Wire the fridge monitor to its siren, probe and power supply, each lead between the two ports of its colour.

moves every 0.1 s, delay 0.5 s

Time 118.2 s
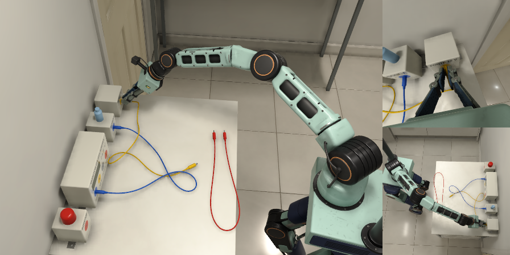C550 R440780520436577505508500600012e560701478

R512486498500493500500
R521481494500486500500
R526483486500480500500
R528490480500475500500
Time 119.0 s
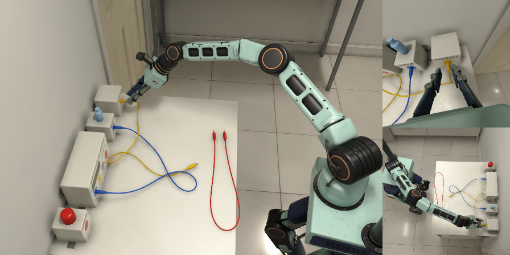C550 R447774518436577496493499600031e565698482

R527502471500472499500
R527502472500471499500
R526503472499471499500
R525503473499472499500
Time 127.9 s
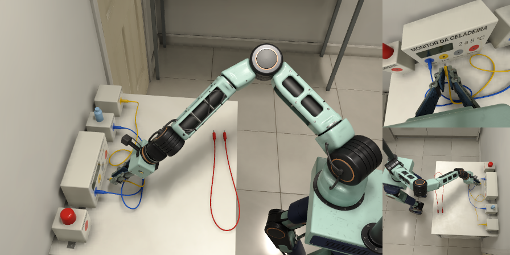C550 R441780430436576505508500600011e553688468

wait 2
R496501501
R492501502
R490501502
R492501501
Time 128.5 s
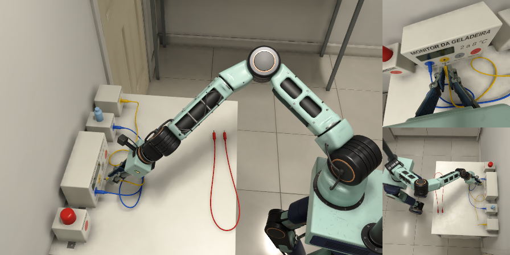C550 R438780430436576505508500600011e552689467

R493500500
R493500500
hold
hold
R495500501
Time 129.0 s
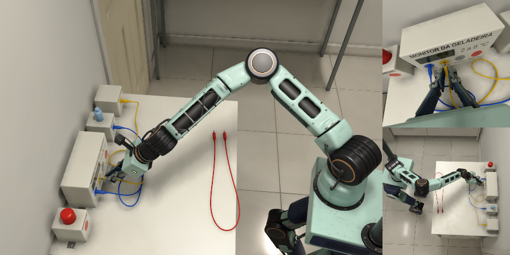C550 R436780431436577505508500600011e550690466

hold
hold
R495501501
R494500501
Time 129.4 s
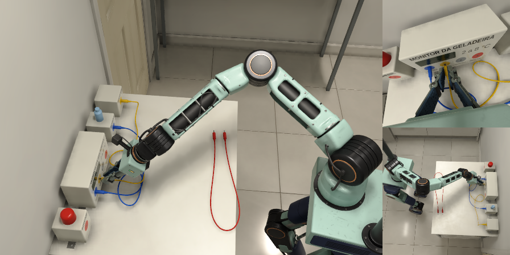C550 R434780431436577505508500600011e549691465

hold
hold
R492500501
R489500501
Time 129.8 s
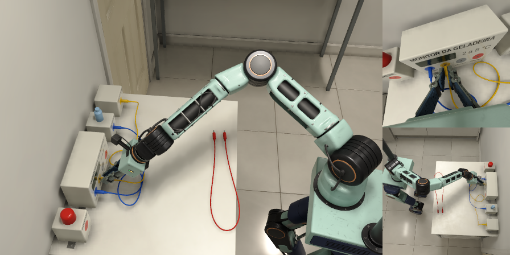C550 R434780431436577505508500600011e549691465

R487500501
R486500502
hold
R489500501
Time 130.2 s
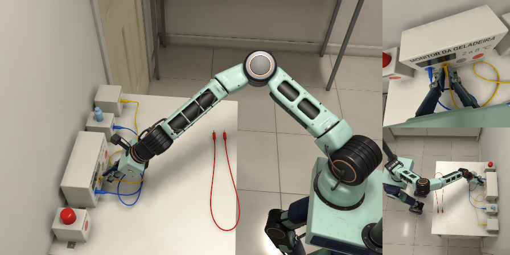C550 R434780431437577505508500600011e549691465

R495501501
R500502500
R501503500
hold
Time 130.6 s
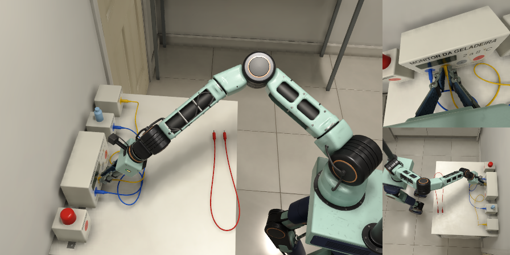C550 R432780431437578505508500600011e548692464

R500502500
hold
hold
R501502500
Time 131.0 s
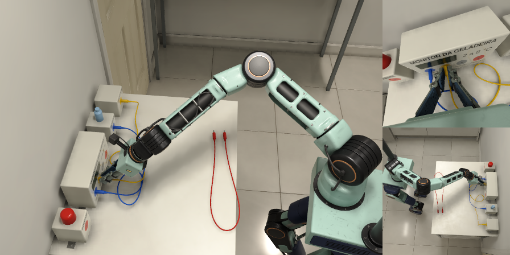C550 R432780431436577505508500600011e548692465

R502502500
hold
hold
R500500500500500500500
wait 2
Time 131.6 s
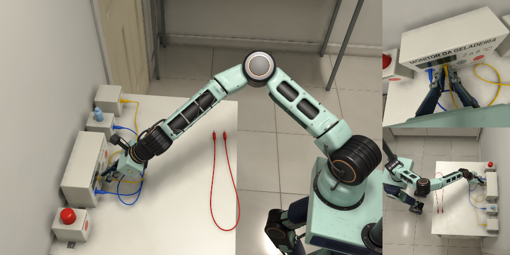C550 R433780431435576505508500600011e549692465

hold
R500500500500500500520
hold
hold
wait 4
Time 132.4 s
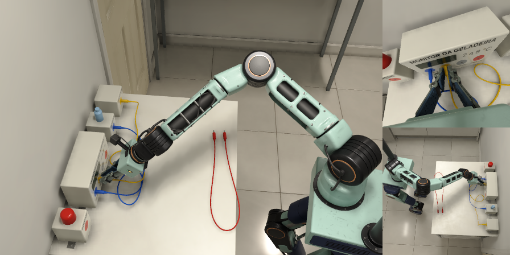C550 R433780431435576505508500600013e549692465

hold
R507494500500503500500
R515488500500507500500
R527483504500513502500
R537484511501518503500
R547491520502522503500
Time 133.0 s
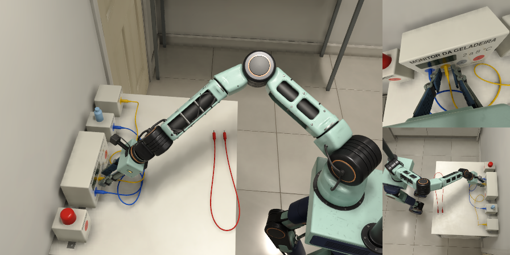C550 R433780431435576505508500600031e549692465

R553499528502524503500
R555504532502525503500
R556505532502526503500
R555505531503526503500
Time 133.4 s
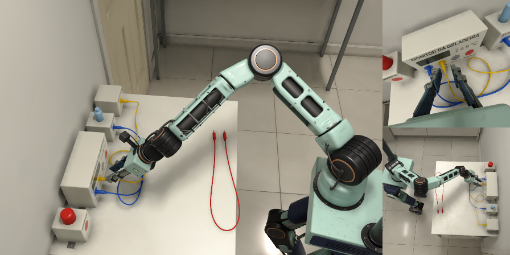C550 R443774433435574517526500597031e554683465

R557505532503526502500
R557505532503526502500
R556504532504526501500
R556504531505526501500
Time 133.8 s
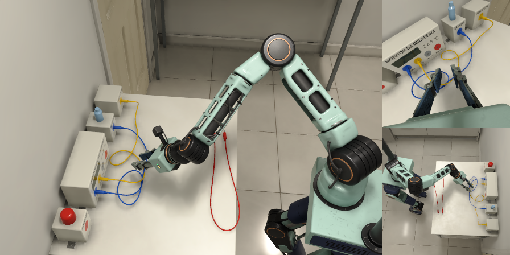C550 R464774444440570539555500584031e560678467

R558505531505527501500
R554506529504525501500
R550508527503523500500
R541513522503520500500
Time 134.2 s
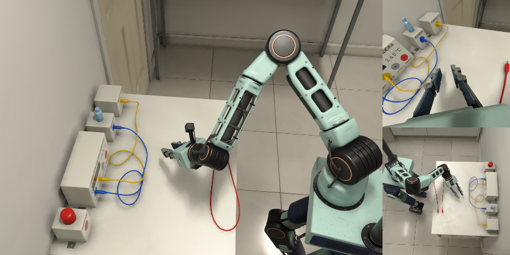C550 R488775458456565561581501558031e563676468

R532518516503516499500
R521518510502511499500
R513515506501507499500
R505509503
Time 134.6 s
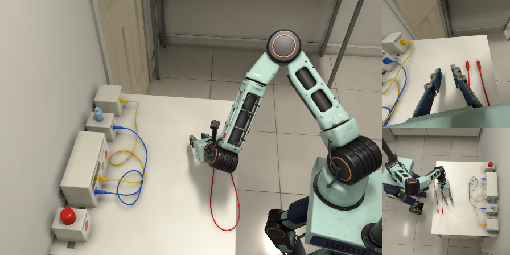C550 R514778472483560578598501521031e565677470

R501504501500501500500
hold
hold
hold
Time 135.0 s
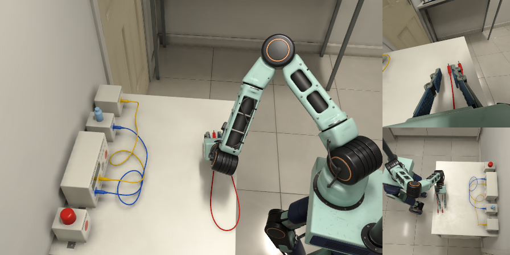C550 R524784477496558582600500505031e563682472

R500504504
R500508509
R501510511
R500510510
R500509507500501500500
R500507506
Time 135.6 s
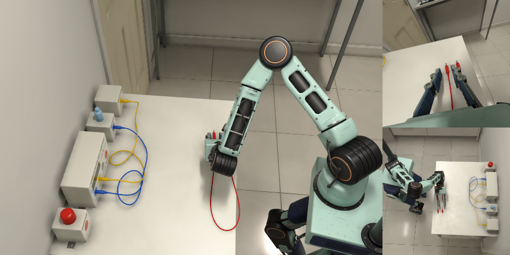C550 R524785478498557582600500503031e562684473

R499504504
R499504503
hold
hold
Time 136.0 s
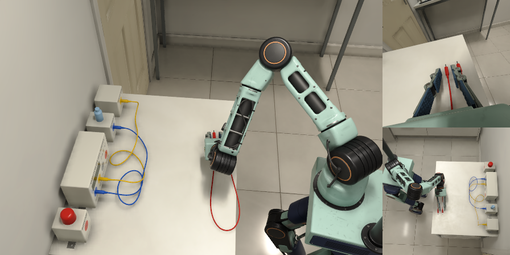C550 R524789482498558582600500503031e562687475

R500503501
R500502500499499500490
R500502500499499500490
R500502500500500500490
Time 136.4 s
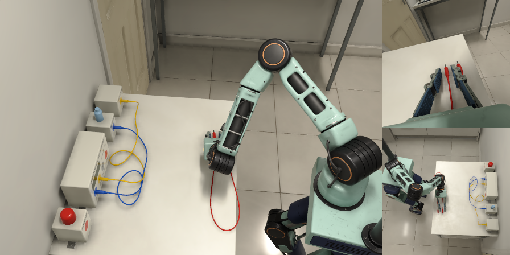C550 R524791483499557582600500502031e562688475

R500502500500500500490
R500502500499500500490
R501502500499500500484
hold
hold
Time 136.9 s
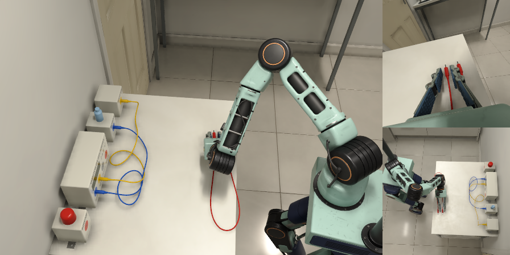C550 R524791483498557582600499502021e562688475

hold
hold
hold
hold
